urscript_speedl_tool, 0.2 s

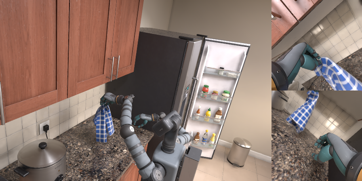R 131 849 1466, -53 85 3, -85 -53 6, 31, tips 15 24 124, 21 70 125, 4 70 126, -12 71 122, -27 73 109. L -140 616 1312, -51 81 31, 69 59 -42, 0, tips 16 -34 124, 21 -50 125, 3 -48 126, -13 -48 122, -28 -49 109. Camera 1886, 5 35 94, 99 -14 0

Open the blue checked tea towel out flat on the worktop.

speedl(in_tool([0.000, 0.000, 0.000, 0.00, 0.00, 0.00]), a=5) # right
rq_move(174) # right
set_thumb([0.000, 0.000, 0.000]) # right
set_index([0.000, 0.000, 0.000]) # right
set_middle([0.000, 0.000, 0.000]) # right
set_ring([0.000, 0.000, 0.000]) # right
set_little([0.000, 0.000, 0.000]) # right
speedl(in_tool([0.113, -0.014, 0.018, 0.03, 0.07, 0.14]), a=5) # left
rq_move(255) # left
set_thumb([0.000, 0.000, 0.000]) # left
set_index([0.000, 0.000, 0.000]) # left
set_middle([0.000, 0.000, 0.000]) # left
set_ring([0.000, 0.000, 0.000]) # left
set_little([0.000, 0.000, 0.000]) # left
